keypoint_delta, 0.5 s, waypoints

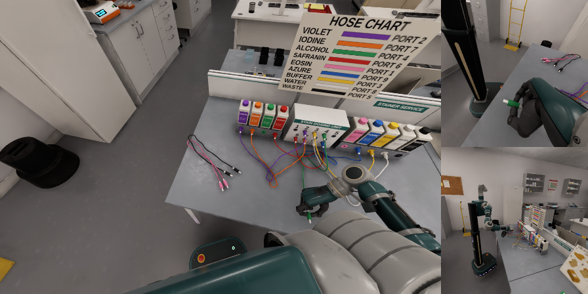R 329 649 117, -4 89 -45, -99 2 13, 2, tips 18 34 106, 18 58 107, 7 45 62, -10 43 56, -22 42 51. Base. Head -15 56. Camera 1515, 0 83 56, 100 0 0

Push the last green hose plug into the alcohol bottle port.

R503475554433500513450500530t500507497i501494497m500500500r500500500l500500500 B500500500
